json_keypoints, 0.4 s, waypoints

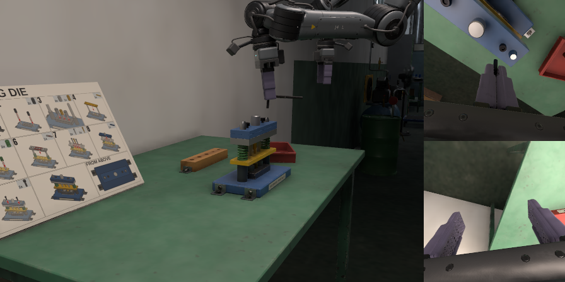R 244 -306 1102, 0 0 -100, 0 100 0, 94. L 520 249 1083, -13 0 -99, 5 -100 -1, 5. Base. Camera 646 1361 1160, 3 -98 -18, -100 -3 0
{"right": {"points": [244.4, -306.1, 1221.9, 244.5, -363.2, 1102.0, 244.5, -249.2, 1101.9]}, "left": {"points": [535.6, 248.5, 1201.6, 520.3, 236.0, 1082.5, 519.1, 261.4, 1082.7]}, "base": [0.0, 0.0, 0.000]}

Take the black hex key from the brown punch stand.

{"right": {"points": [244.5, -306.1, 1222.0, 244.5, -363.2, 1102.0, 244.5, -249.2, 1101.9]}, "left": {"points": [552.4, 235.1, 1201.5, 529.8, 231.7, 1083.3, 535.5, 250.9, 1083.4]}, "base": [0.1, -0.1, 0.000]}
